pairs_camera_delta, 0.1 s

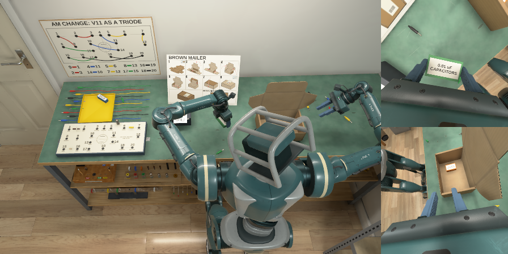R 649 -78 1415, -65 45 61, -3 -82 57, 35. L 176 -39 1511, 18 47 86, 52 70 -49, 79. Base. Camera 1360, -2 -57 -82

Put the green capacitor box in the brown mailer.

R: position x=+0 y=+0 z=+0 | L: position x=+0 y=+0 z=+0 grip=-5 | base forward=+0 left=-16 turn_left=+0.0
